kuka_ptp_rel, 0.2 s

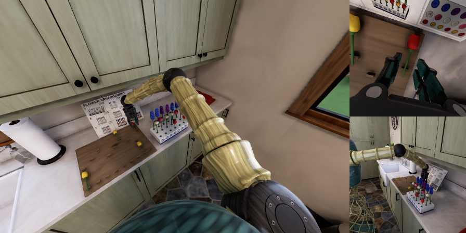R joints 103 14 39 64 128 57 24, 942 -137 75, 1 0 -100, 13 -99 1, 40. Torso joints 832. Base. Camera 123 -46 770, 65 -41 -64, -53 -85 0

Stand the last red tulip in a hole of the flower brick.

PTP_REL {A1 -1.54, A2 -0.39, A3 0.22, A4 -1.55, A5 -0.04, A6 -0.10, A7 -0.59}
GRIP(22.1)
